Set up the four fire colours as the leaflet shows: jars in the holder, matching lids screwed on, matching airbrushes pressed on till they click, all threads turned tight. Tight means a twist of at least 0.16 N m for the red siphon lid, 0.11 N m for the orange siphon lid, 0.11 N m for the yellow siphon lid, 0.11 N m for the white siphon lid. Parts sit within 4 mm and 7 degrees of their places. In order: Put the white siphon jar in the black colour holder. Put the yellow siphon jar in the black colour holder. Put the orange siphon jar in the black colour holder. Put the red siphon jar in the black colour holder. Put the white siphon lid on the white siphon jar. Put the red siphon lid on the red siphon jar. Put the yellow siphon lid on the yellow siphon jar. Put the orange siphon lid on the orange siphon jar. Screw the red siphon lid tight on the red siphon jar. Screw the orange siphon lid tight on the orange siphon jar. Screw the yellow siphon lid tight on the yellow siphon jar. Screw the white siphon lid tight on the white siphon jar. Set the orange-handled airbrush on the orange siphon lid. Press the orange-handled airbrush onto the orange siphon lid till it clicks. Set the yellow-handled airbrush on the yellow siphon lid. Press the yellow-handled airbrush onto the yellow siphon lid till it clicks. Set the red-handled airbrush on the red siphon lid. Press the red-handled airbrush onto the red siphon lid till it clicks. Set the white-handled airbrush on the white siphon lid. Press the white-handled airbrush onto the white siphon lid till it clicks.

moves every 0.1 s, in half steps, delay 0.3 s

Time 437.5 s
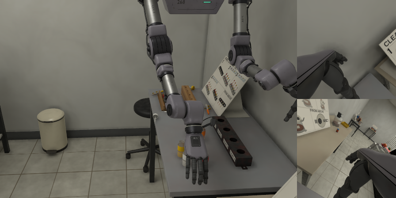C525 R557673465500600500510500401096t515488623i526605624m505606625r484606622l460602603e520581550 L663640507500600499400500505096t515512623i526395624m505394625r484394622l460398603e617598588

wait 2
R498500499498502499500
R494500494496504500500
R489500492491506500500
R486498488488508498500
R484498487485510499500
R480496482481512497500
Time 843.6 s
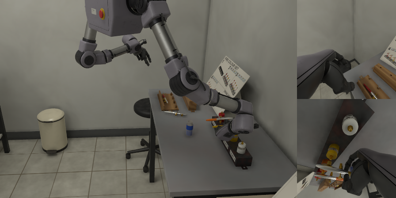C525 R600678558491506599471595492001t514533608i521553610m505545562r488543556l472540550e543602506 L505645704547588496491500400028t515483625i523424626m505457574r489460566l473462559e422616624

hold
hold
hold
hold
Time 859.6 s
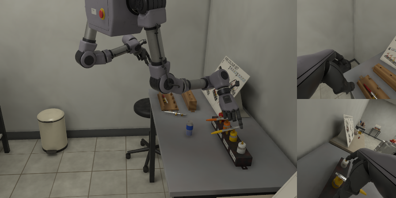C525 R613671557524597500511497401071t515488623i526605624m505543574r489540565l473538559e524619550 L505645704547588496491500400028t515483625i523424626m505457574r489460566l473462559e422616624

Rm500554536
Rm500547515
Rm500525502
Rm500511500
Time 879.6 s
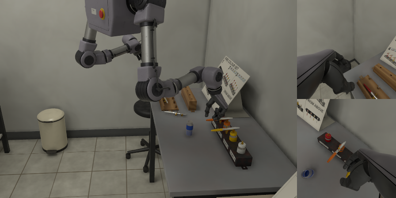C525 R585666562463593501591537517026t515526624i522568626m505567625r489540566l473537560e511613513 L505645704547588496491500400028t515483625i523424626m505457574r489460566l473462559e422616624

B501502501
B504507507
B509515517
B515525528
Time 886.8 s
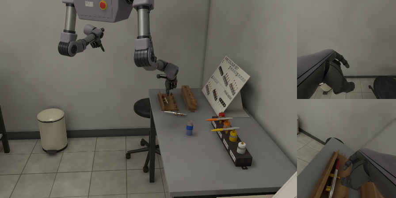C525 R539694692499600500506500600010t515528624i522563625m505543575r489540566l473538560e501608607 L416645784542588520543500410028t515483625i523424626m505457574r489460566l473462559e385616673

R501500498
hold
hold
hold
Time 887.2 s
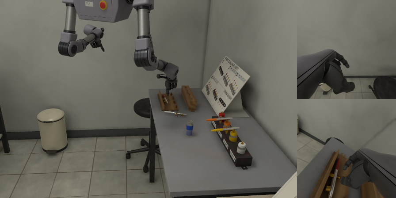C525 R539694692499600500506500600010t515529625i522564625m505543575r489540566l473537560e502608607 L416645784542588520543500410028t515483625i523424626m505457574r489460566l473462559e385616673

hold
hold
hold
hold
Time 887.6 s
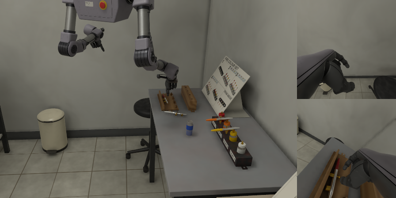C525 R539694692499600500506500600010t515529625i522564625m505543575r489540566l473537560e502608607 L416645784542588520543500410028t515483625i523424626m505457574r489460566l473462559e385616673

hold
hold
hold
hold
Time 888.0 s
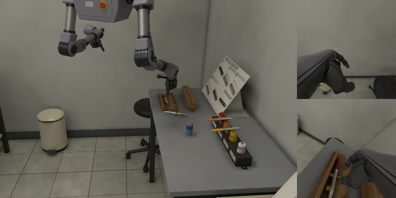C525 R539694692499600500506500600010t515529625i522564625m505543575r489540566l473537560e502608607 L416645784542588520543500410028t515483625i523424626m505457574r489460566l473462559e385616673

hold
hold
hold
hold
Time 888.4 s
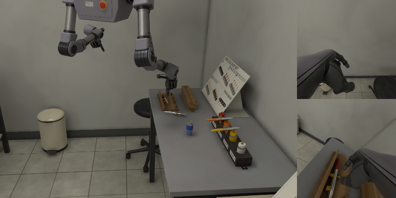C525 R539694692499600500506500600010t515529625i522564625m505543575r489540566l473537560e502608607 L416645784542588520543500410028t515483625i523424626m505457574r489460566l473462559e385616673

hold
hold
hold
hold
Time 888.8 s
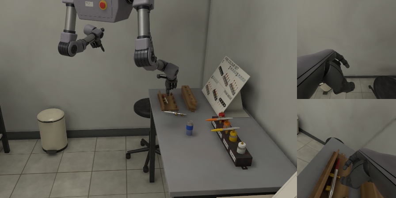C525 R539694692499600500506500600010t515529625i522564625m505543575r489540566l473537560e502608607 L416645784542588520543500410028t515483625i523424626m505457574r489460566l473462559e385616673

hold
hold
hold
hold
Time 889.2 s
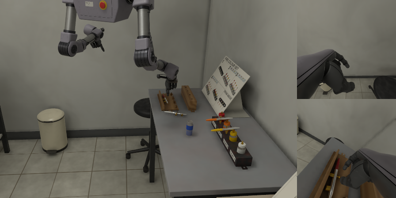C525 R539694692499600500506500600010t515529625i522564625m505543575r489540566l473537560e502608607 L416645784542588520543500410028t515483625i523424626m505457574r489460566l473462559e385616673

hold
hold
hold
hold
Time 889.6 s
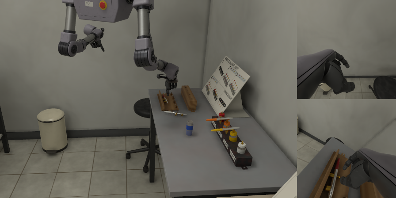C525 R539694692499600500506500600010t515529625i522564625m505543575r489540566l473537560e502608607 L416645784542588520543500410028t515483625i523424626m505457574r489460566l473462559e385616673

hold
hold
hold
hold
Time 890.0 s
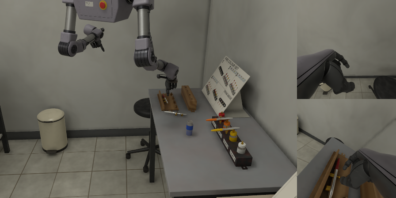C525 R539694692499600500506500600010t515529625i522564625m505543575r489540566l473537560e502608607 L416645784542588520543500410028t515483625i523424626m505457574r489460566l473462559e385616673

hold
hold
R500514500
R500528500
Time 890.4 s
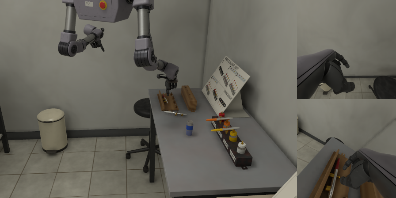C525 R539694692499600500506500600010t515529625i522564625m505543575r489540566l473537560e502608607 L416645784542588520543500410028t515483625i523424626m505457574r489460566l473462559e385616673

R500534500
R503530499
R503528499
R501524498
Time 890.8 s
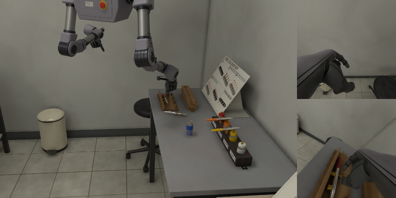C525 R539698692499600500506500600010t515529625i522564625m505543575r489540566l473537560e501610609 L416645784542588520543500410028t515483625i523424626m505457574r489460566l473462559e385616673

R500514500
R500506500
hold
Rt499502500i500499500
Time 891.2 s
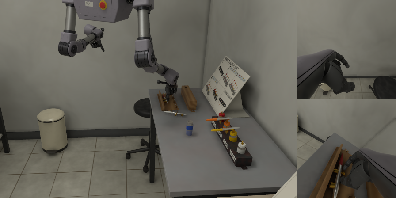C525 R539703692499600500506500600010t515529625i522564625m505543575r489540566l473537560e502611612 L416645784542588520543500410028t515483625i523424626m505457574r489460566l473462559e385616673

Rt499505500i499496500
hold
Rt500506499i500496500
Rt500507499i500496500
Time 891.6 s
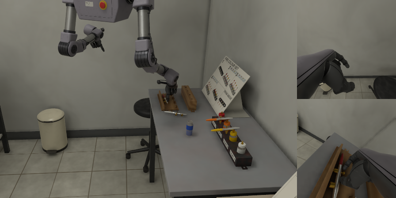C525 R540703692499600500506501600009t516529625i522563625m505543575r489540566l473537560e502611612 L416645784542588520543500410028t515483625i523424626m505457574r489460566l473462559e385616673

Ri500496500
Ri500495500
Rt500505500i500495500
hold
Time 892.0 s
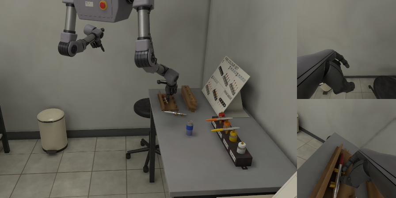C525 R540703692499600499506501600002t515534625i521558626m505543575r489540566l473537560e502611612 L416645784542588520543500410028t515483625i523424626m505457574r489460566l473462559e385616673

Rt500505498i499496498m500500499r500500499
Rt501510496i499491495m500500497r500500497l500500498
Rt501514494i499486493
Rt501513496i499488495m500500497r500500497l500500497
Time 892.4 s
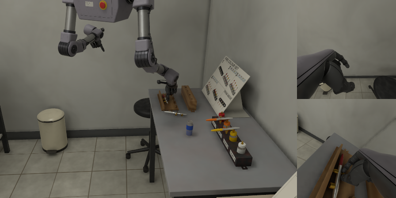C525 R540703692499600500506500600000t515536625i521555626m505543575r489540566l473537560e502611612 L416645784542588520543500410028t515483625i523424626m505457574r489460566l473462559e385616673

Rt501506498i499495498m500500497r500500497
Rt502505499i500496499m500500497l500500498
Rm500500497r500501498l500501498
hold
